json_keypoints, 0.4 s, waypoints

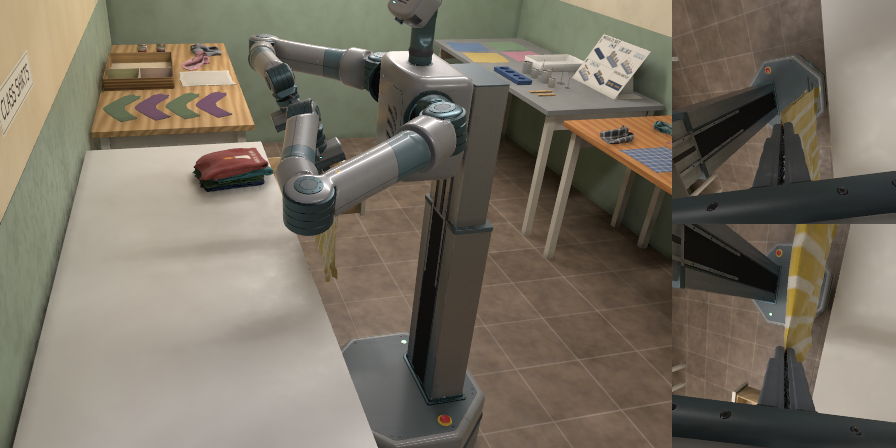R 304 -185 1057, -35 4 -94, 94 1 -35, 3. L 302 114 1054, -34 -4 -94, 94 0 -34, 3. Base. Camera 679 1534 1805, -23 -84 -49, -97 24 4
{"right": {"points": [345.9, -189.7, 1169.2, 293.8, -185.5, 1060.6, 315.0, -185.3, 1052.8]}, "left": {"points": [342.6, 118.7, 1166.5, 312.6, 114.4, 1049.8, 291.1, 114.5, 1057.6]}, "base": [0.0, 0.0, 0.000]}

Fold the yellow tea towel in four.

{"right": {"points": [344.3, -189.2, 1125.3, 293.2, -184.9, 1016.3, 312.0, -184.8, 1009.3]}, "left": {"points": [343.0, 118.8, 1125.5, 314.8, 114.4, 1008.2, 289.5, 114.6, 1017.3]}, "base": [0.5, -0.3, -0.001]}
